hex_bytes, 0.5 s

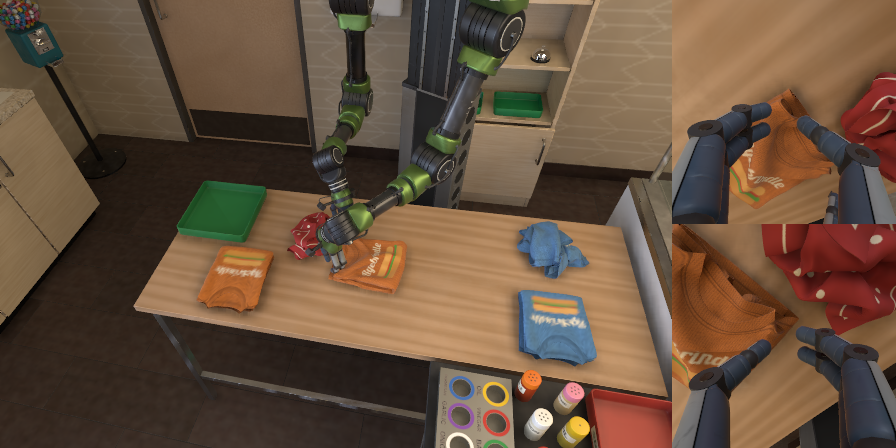R -37 1099 1030, 1 100 -2, -52 2 86, 25, tips 0 -22 146, 12 20 147, -12 21 147. L -77 1100 866, 0 100 2, -58 -1 81, 26, tips 0 22 146, 12 -21 147, -12 -21 147. Base. Camera 1190, -4 73 68, 100 6 0

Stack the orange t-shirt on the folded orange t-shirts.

78D7868B885380EA70C9880080080080080080080080080075E78A8AB7AD7E1B78C8B80080C801800800800800800800800800800
